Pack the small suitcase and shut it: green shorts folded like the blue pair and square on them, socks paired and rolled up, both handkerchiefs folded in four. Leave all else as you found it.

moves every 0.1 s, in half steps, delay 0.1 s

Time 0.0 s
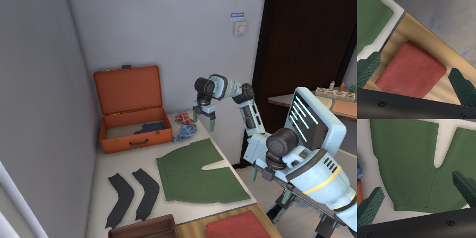C530 R526641468500600501561500421110e585615510 L574650372500600501563501422110e622632323

hold
R500496500 L500496500
R502490501e492498509 L501488502e503488503
R502480501e486494517 L502478501e506476505
R501470502e486482517 L502470501e507466504
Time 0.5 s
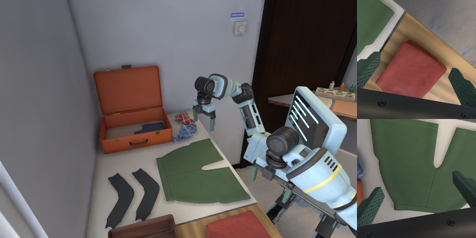C530 R526639469500600501561500421110e583614511 L574647372500600501563501422110e622629324

R501462502e488470514 L502464499e508462506
R502454501e491462511 L500454500e509454508
R502446501e492458509 L501446502499500502500e510450512
R500446500498500501500e494458506 L501446502e508452512
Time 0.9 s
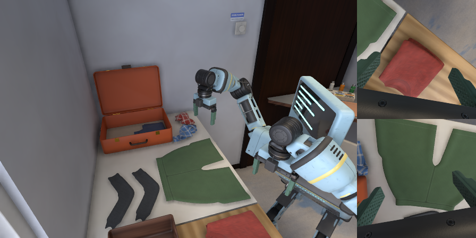C530 R527629469500600501561500421110e581606513 L574637372500600501563501422110e624619326

R498454501e495458506 L500454500500500500500e507456510
R500460500e497460505 L499460498e507458508
R500460500e497460503 L500460500e509458508
R500462500e497462503 L500460500e506460506
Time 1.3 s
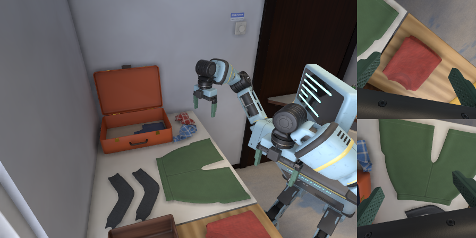C530 R527619469500600500561500421110e580597514 L574628372500600501563501422110e626610328

R499464498e497462503 L500462500e506462506
R499464498e497462503 L500464500e506462506
R500460500e496460501 L498460501e507460508
R500460500e497462503 L498460501e506460506
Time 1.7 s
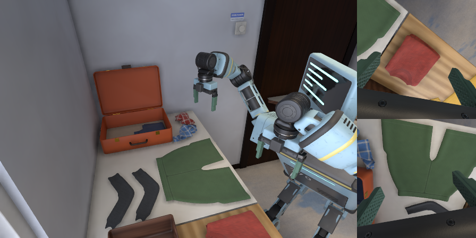C530 R527611469500600500561500421110e580589515 L574619372500600501563501422110e627601329

R498458501e496460501 L500458500e506458506
R498460501e498460501 L499462498e506460506
R499460498e498462501 L499462498e506460506
R499462498e498462501 L500462500e506460506
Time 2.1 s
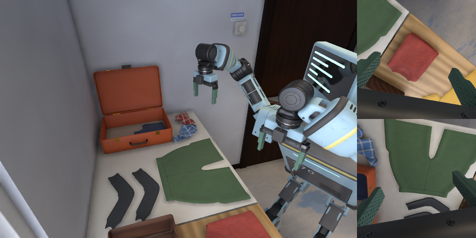C530 R526602469500600500561500421110e579580515 L574611372500600501563501422110e629592331

R500462500e498462501 L500460500e504460507
R500460500e498462501 L498460501e504460507
R500458500e498460499 L498458501e505458509
R500460500e498462499 L500460500e506460506
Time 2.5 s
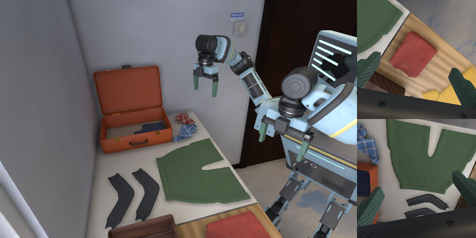C530 R526593469500600500561500421110e579572515 L574602372500600501563501422110e630583333

R500460500e498464499 L499460498e506460506
R498462499e496464499 L499462498e504462505
R498460499e496462499 L500460500e504460507
R500460500e496462499 L500460500e504458507
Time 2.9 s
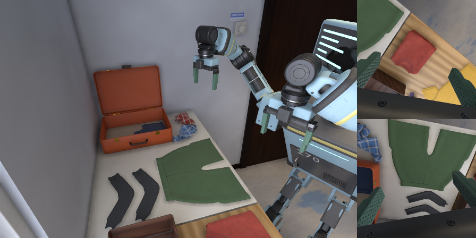C530 R526584469500600500561500421110e578564515 L574593372500600501563501422110e631575334

R500468500502500499500e494466502 L499468498e503464503
R499478498e493472504 L498478499e504470499
R498486499e495484504 L498486499e502480499
Re494496502
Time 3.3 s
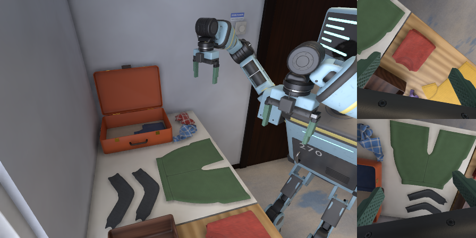C530 R526579468500600501561501421110e577558515 L574588372500600501563501422110e631568334

R500500500 L500500500
L500498500500500500500
R500498500
hold
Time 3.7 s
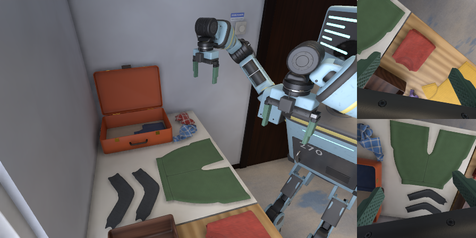C530 R526579468500600501561500421110e577558516 L574588372500600501563501422110e631568334

B500500499
B501500494
B503501484
B505502472
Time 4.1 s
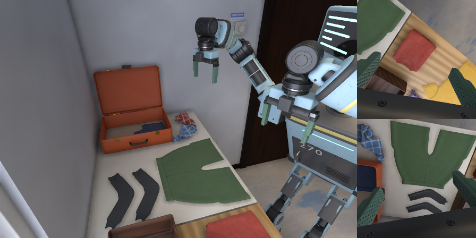C530 R526579471500600501559501419110e578558517 L572588373500600501561501421110e629568335

L500500500 B507503460
B509503451
B511503443
B512504436
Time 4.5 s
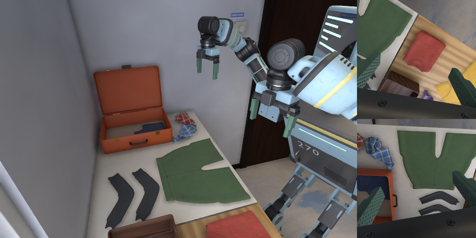C530 R532579487500600501547500412110e589558526 L563588384500600501550501413110e614568338

B513504428
B513504424
B514504423
B514505422
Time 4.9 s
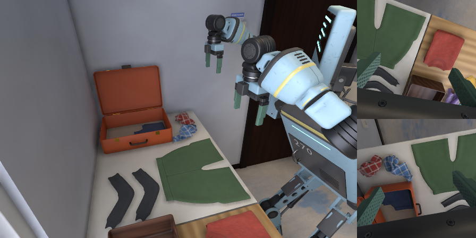C530 R544579512500600500526500404110e609558536 L552588404500600501529501404110e591568348

B514505422
B514504423
B514504428
B512504434
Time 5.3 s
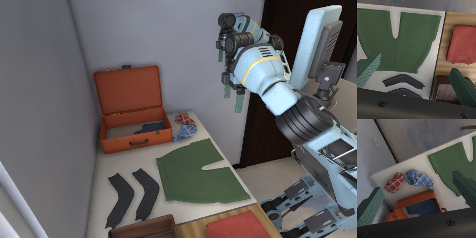C530 R562579533500600500504500400110e631558542 L546588426501600501507501400110e571568362

B511503440
B509503448
B508503458
B506502468
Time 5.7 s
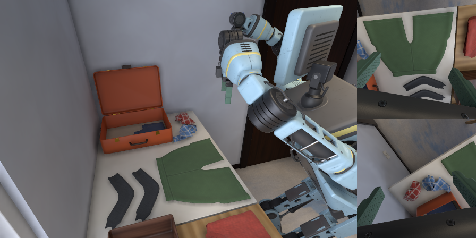C530 R578579545500600500488500401110e647558543 L544588442501600501491501400110e559568375

B504501479
B501500491
hold
hold
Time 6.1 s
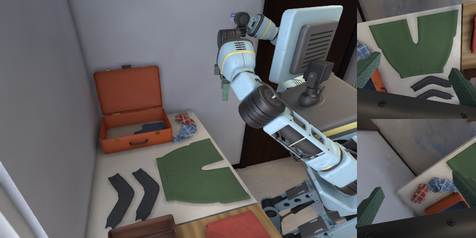C530 R582579547501600500484500401110e651558543 L544588446501600501487501401110e557568378

hold
hold
hold
hold
L484518488500498500460e495498478
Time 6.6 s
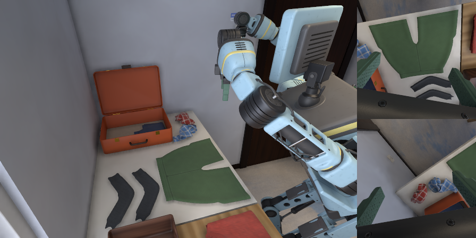C530 R582579547501600500484500401110e651558543 L544588446501600501487501401110e557568378

L467538473500496500460e486504460
L449554457500492500460
L439568450500490500460
L437572450500490500470e474532441
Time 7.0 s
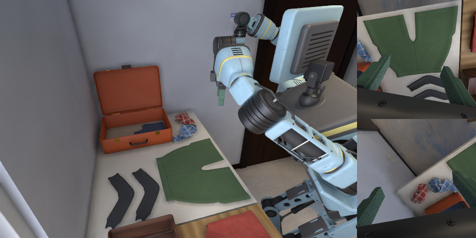C530 R582579547501600500484500401110e651558543 L536597439501600501491501400067e551572368

L437574450500490500500e483522443
L439572450500490500500
L439574450500490500500
L437576450499490502500
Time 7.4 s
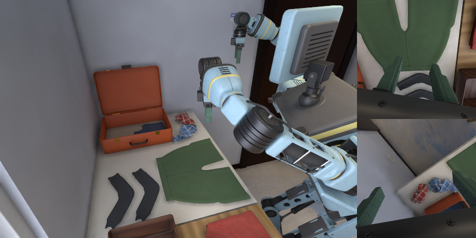C530 R582579547500600500484500401110e651558543 L523613428501600501498501400044e547579357

L437578452499488502500
L440578455500488500500
L441582457500488500500
L442584459500488500500e489538478
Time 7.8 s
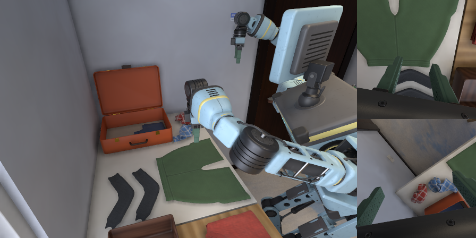C530 R582579547501600500484500401110e651558543 L510630418501600500507500400044e544589350

L442586461500488500500
L443586465501490502500
L446588466501492502500
L446590466498492501500
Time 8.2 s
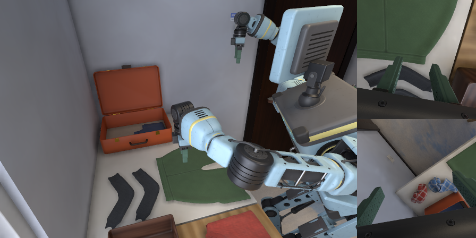C530 R582579547501600500484500401110e651558543 L498649410500600501515501401044e541599347

L448590468498490501500
L451592471501490502500
L454590474501490502500
L465576481500492500500
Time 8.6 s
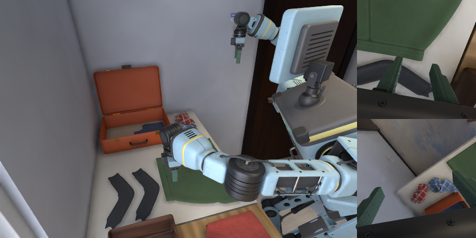C530 R582579547501600500484500401110e651558543 L487669403500600500522500402044e540610348

L476554491500494500500
L488530495
hold
hold
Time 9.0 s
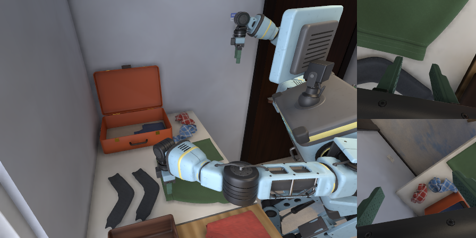C530 R582579547501600500484500401110e651558543 L483679401500600500525500403044e540614350

hold
hold
hold
R501500498500496500500
R503502497498494501500 L500500500
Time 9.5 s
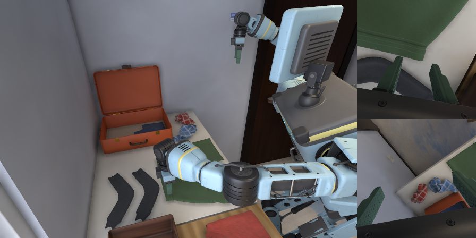C530 R582579547501600500485500401110e651558543 L483679401500600500525500403044e540614350

R503502495498490501500e504500499
R504504493498486499500
R505504490496484499500e507498496
R507504489494480500500e510498497
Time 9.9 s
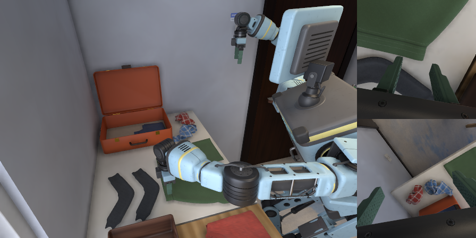C530 R583580545501600498494498400110e652558543 L483679401500600500525500403044e540614350

R509504489494476500500e510498497
R510506486494474500500e512500498
R510506484492470502500e514500498
R511506482492468502500e514500498
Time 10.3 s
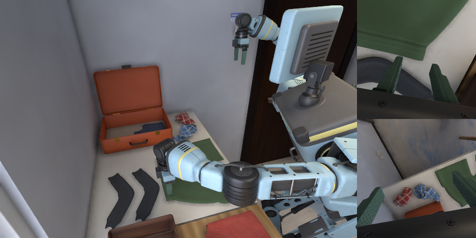C530 R585581543501600493514493401110e655558542 L483679401500600500525500403044e539614350

R513510481490466503500e516502499
R515512481489462503500e519506500
R518512482485460507500e522510504
R521516485483458512500e528520510
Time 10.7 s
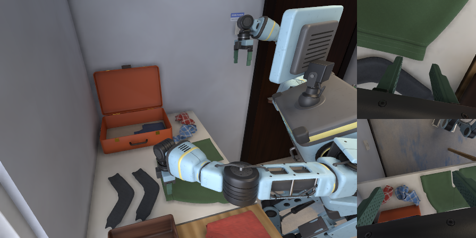C530 R588583538501599485541486410110e659559542 L483679401500600500525500403044e539614350

R519524494480464517500e534538523
R512530507479478521500e534558536
R503532516480492523500e525570542
R493534517481500520500e515578543
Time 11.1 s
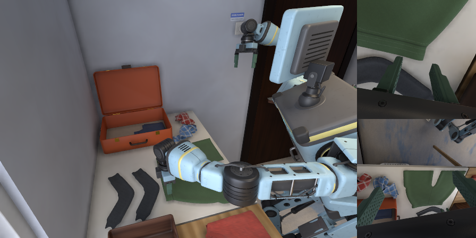C530 R591589539490595470559481422110e665571549 L483679401500600500525500403044e540614350

R483534513483504520500e505580543
R476534509482506518500e496584541
R469530501481504518500e484584538
R462528493481500518500e475586535
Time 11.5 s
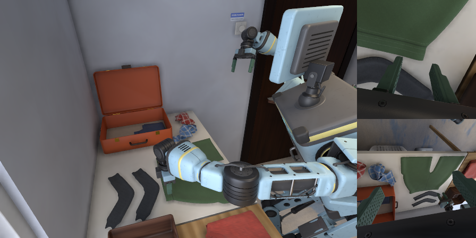C530 R586596541476587457560479423110e665589558 L483679401500600500525500403044e540614350

R455524484482498518500e461582531
R448520474482496518500e449580526
R443514463482494518500e442576522
R439508452482492518500e433572514
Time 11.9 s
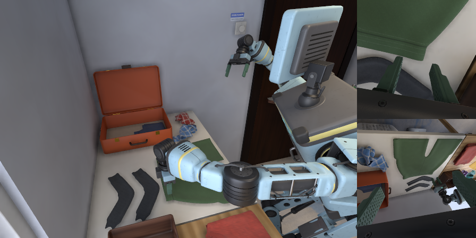C530 R575601535466577446565477428110e654606564 L483679401500600500525500403044e539614350

R435508445483494512500e421562509 Le499498502
R428520436482496501500e409556503
R424534429482498489500e406552495
R424552421482500476500e400544487
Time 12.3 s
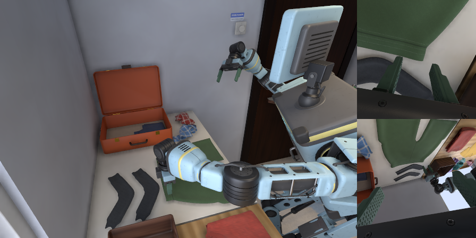C530 R560605522467568435568469433110e635619564 L483679401500600500525500403044e539614350

R426564410484502467500e399542478
R431570398489504464500e401538472
R439568389493504462500e401532463
R447564382497502463500e403526456
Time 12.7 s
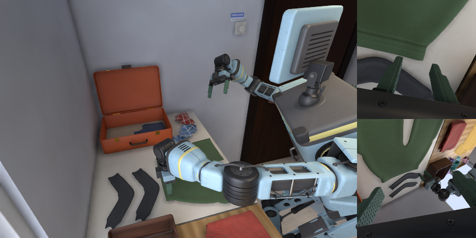C530 R545619500483569429555447436110e613627558 L483679401500600500525500403044e540614350

R458562375504500465500e403518450
R469558371509500468500e408512444
R481554370512500471500e415506440
R490552371515500474500e419502435
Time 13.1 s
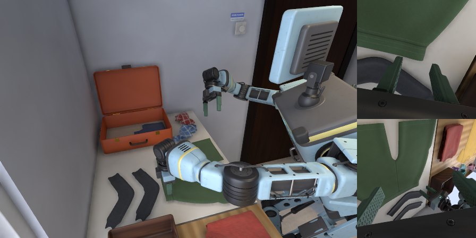C530 R538632472501574433541438433110e593630546 L483679401500600500525500403044e539614350

R499550375518500478500e425498431
R508550376519500480500e430494427
R516548382522502483500e435490426
R521548391524502489500e441486424
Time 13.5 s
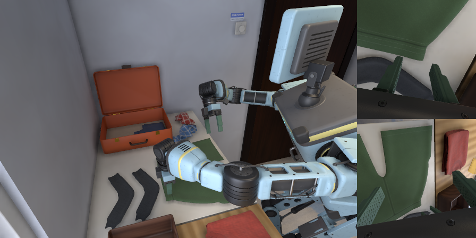C530 R540643446514582445531443424110e577628531 L483679401500600500525500403044e540614350

R527548398524502491500e447482422
R530546407525502494500e456482424
R533544417526502496500e463484426
R535544422525502499500e467480426
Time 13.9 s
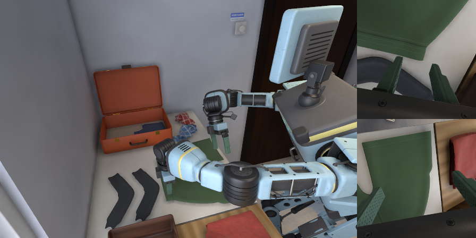C530 R546653425517591461528458414110e567625514 L483679401500600500525500403044e540614350

R533544431523502501500e473480431
R534542440523502506500e477480432
R535540450521504506500e483482436
R531538457519504507500e486480441
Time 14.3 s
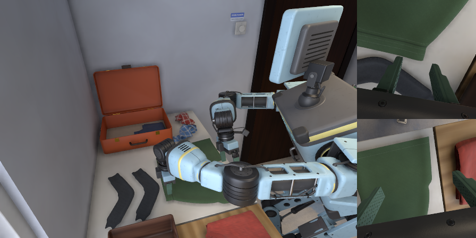C530 R554663412515596477526474407110e562621499 L483679401500600500525500403044e540614350

R526536463519502509500e489480445
R526534467517502509500e492486448
R523530472515502508500e496488451
R521528479513502509500e497488457
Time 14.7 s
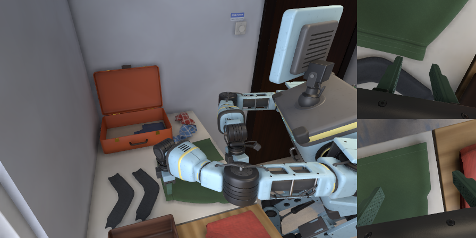C530 R559670404508599490526488404110e560617487 L483679401500600500525500403044e540614350

R516524483511502509500e498488461
R514520485509502508500e499490469
R513518488508500506500e500492473
R510514493506500505500e500494481
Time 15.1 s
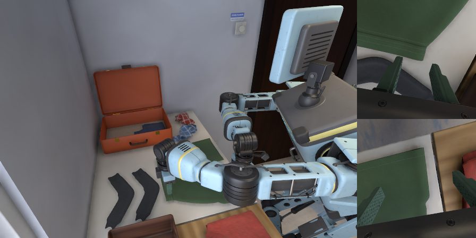C530 R563675401503600497526497403110e560615480 L483679401500600500525500403044e539614350

R506510494504500505500e501494483
R505508496503500503500
R503504497502500501500
hold
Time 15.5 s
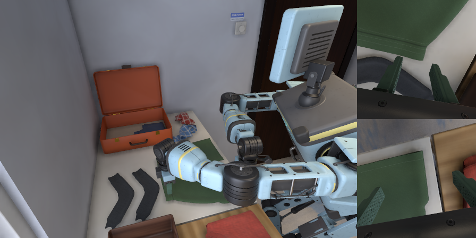C530 R564676400500600500525500403110e560614477 L483679401500600500525500403044e540614350

R500500500
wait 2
R502510499500500500460 L499508498
R501522498500500500460 L499516498
R503532497500500500460 L501526496
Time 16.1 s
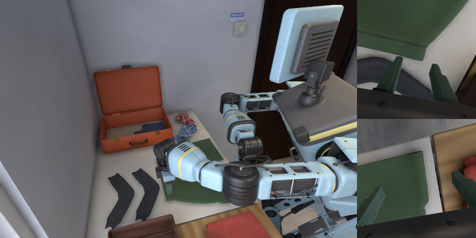C530 R564678400500600500525500403093e560615477 L483680401500600500525500403044e540615350

R503538497500500500460 L501530496
R505540496500500500473 L501532496
R503542497 L501534498
R502542499 L499534498
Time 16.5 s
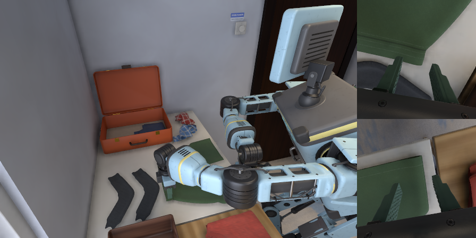C530 R565686399500600500525500403044e560620475 L483687400500600500525500403044e540618350

R500540500 L499536498
R500532500e501510496 L500532500
R500522500 L501522502
L500512500
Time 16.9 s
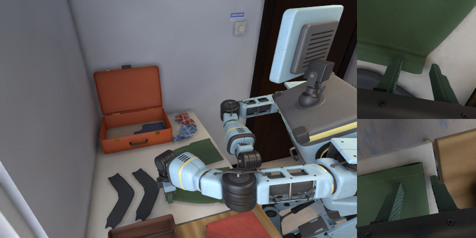C530 R565694399500600500525500403044e560623475 L483694400500600500525500403044e540622351

L500504500
R500504500
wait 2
L500502500
L500504500
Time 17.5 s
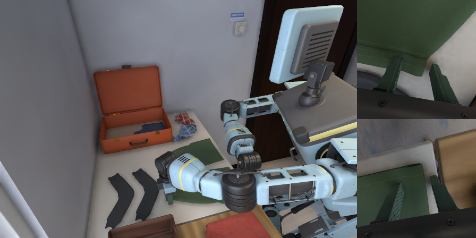C530 R565694399500600500525500403044e560623475 L483694400500600500525500403044e540622351

L500506500
hold
hold
R495504518500500500460 L495504516500500500460
R493504531500500500460 L493502531500500500460
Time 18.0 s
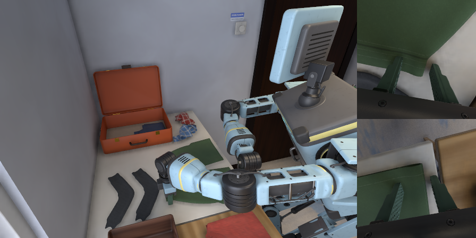C530 R565694399500600500525500403044e560623476 L483695400500600500525500403044e540623352

R494504527500500500460 L496502526500500500460
R497504511 L497502511500500500490
L498504499500500500493
L499504498498500501493
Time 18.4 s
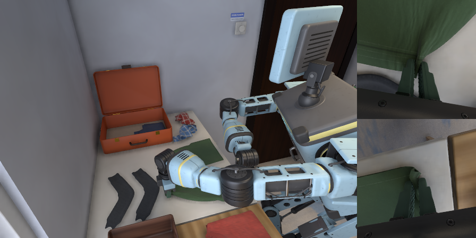C530 R564694404499600500526501403007e560623479 L482695405500600501525501403019e540623356

L500502500498500501491
L500504500500500500495
hold
hold
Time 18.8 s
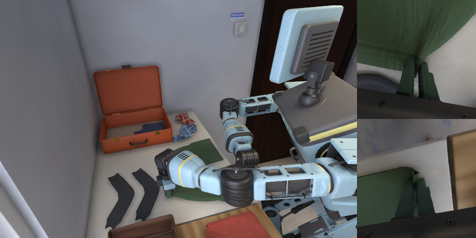C530 R564694403499600501526501403006e560623479 L482694405500600500525500403004e540623356

hold
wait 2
R499488502 L498498501
R499470504 L498492501
R497454511 L497486505
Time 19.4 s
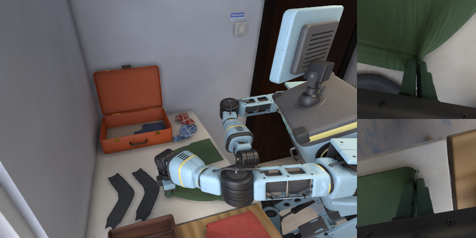C530 R564692404500600500526501403002e560622480 L482694405500600500525500403004e540622356

R497444518 L498480507
R496440522 L499476509
R495442525499500498500e500464527 L499478509
R492444530e502462533 L499478509
